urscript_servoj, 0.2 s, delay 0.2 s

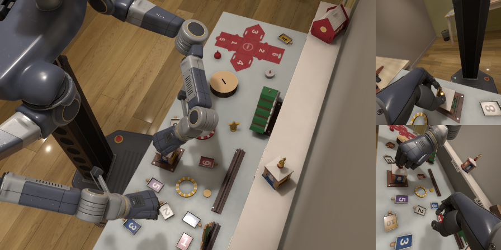R joints 107 100 -115 116 119 -33 -48, 330 -361 152, 0 0 -100, 83 55 0, 8, tips 15 30 124, 16 62 125, 6 44 74, -10 40 66, -21 39 60. L joints -12 70 -82 57 108 -93 -76, 319 -116 113, -14 23 -96, 85 52 0, 6, tips 16 -31 125, 16 -58 126, 6 -46 63, -10 -43 56, -22 -41 51. Torso joints 593. Base. Camera 566 -665 1208, -14 49 -86, 98 21 -4
servoj([1.8643, 1.7539, -2.0074, 2.0173, 2.0831, -0.5707, -0.8393]) # right
rq_move(234) # right
set_thumb([0.015, 0.030, 0.124]) # right
set_index([0.016, 0.062, 0.125]) # right
set_middle([0.006, 0.044, 0.074]) # right
set_ring([-0.010, 0.040, 0.066]) # right
set_little([-0.021, 0.039, 0.060]) # right
servoj([-0.2131, 1.2146, -1.4313, 0.9908, 1.8815, -1.6156, -1.3240]) # left
rq_move(239) # left
set_thumb([0.016, -0.031, 0.125]) # left
set_index([0.016, -0.058, 0.126]) # left
set_middle([0.006, -0.046, 0.063]) # left
set_ring([-0.010, -0.043, 0.056]) # left
set_little([-0.022, -0.041, 0.051]) # left
set_torso([0.593])
set_base([0.000, 0.000, 0.0000])

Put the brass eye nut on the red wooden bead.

rq_move(235) # right
set_index([0.016, 0.063, 0.125]) # right
set_middle([0.007, 0.044, 0.074]) # right
servoj([-0.2129, 1.2139, -1.4320, 0.9911, 1.8808, -1.6143, -1.3234]) # left
rq_move(206) # left
set_thumb([0.015, -0.019, 0.124]) # left
set_index([0.015, -0.071, 0.125]) # left
set_middle([0.006, -0.044, 0.067]) # left
set_ring([-0.010, -0.042, 0.058]) # left
set_little([-0.022, -0.040, 0.052]) # left
